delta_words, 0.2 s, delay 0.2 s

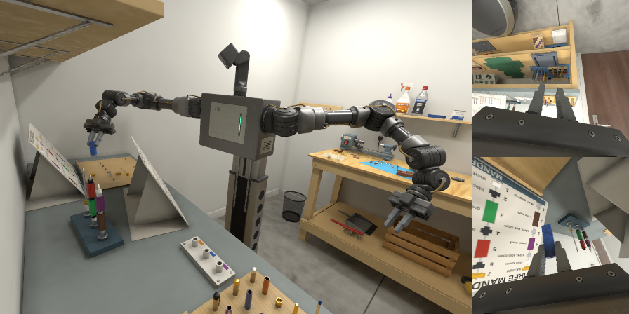R -614 263 926, 9 67 -73, 99 -1 11, 18. L 557 366 612, -61 74 -28, 35 -7 -93, 22. Base. Camera 1341, 3 28 96, 100 -9 0

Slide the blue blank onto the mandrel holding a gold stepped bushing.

R right 45 up 31 near 89 ccw 18 tipleft 1 close 5 L right 0 B500500500
